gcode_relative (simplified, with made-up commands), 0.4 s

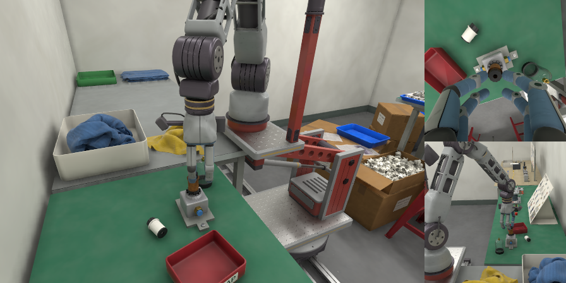R 630 340 117, 0 0 -100, -35 -94 0, 24, tips 19 -20 146, 18 20 146, -18 20 146, -18 -19 147. Camera 798 779 433, -36 -81 -45, -92 40 1

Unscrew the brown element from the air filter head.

G91 G1 X0.4 Y1.5 Z-0.1 A0.0 B0.0 C-6.1 S3.7
M100 (thumb) 0.0 7.0 -2.9
M100 (index) 0.0 -10.1 -3.8
M100 (middle) 0.0 -9.9 -4.0
M100 (ring) 0.0 9.8 -4.0
